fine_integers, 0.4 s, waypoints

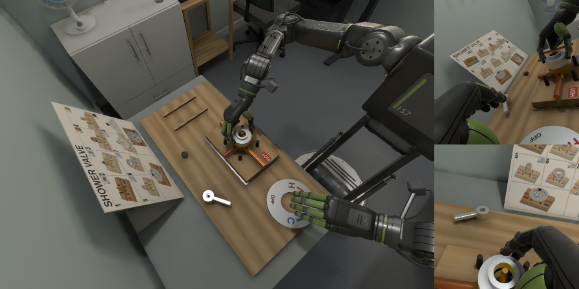R 466 -315 109, 8 46 -89, 99 -17 0, 57, tips 15 10 124, 24 82 126, 6 82 125, -10 42 56, -22 42 51. L 460 -13 149, 8 -44 -89, -56 72 -41, 96, tips 15 12 123, 21 -106 124, 4 -106 125, -13 -107 122, -28 -104 102. Camera 707 -55 720, -22 -41 -88, -81 58 -7
46568,-31525,10890,-21322,-17939,-5244,5698,1522,979,12443,2409,8163,12567,636,8191,12535,-999,4209,5605,-2172,4161,5126,46041,-1332,14913,9084,-28618,7045,9600,1505,1198,12309,2111,-10566,12424,397,-10620,12530,-1255,-10691,12154,-2815,-10439,10221

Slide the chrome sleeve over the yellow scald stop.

46530,-31505,9842,-21321,-17934,-5250,4236,1622,3246,12148,2278,6910,12453,621,7023,12322,-1028,4194,5627,-2117,4119,5173,46055,-1313,14909,9086,-28617,7050,9600,1502,1195,12310,2112,-10563,12425,397,-10616,12531,-1257,-10692,12153,-2815,-10437,10222
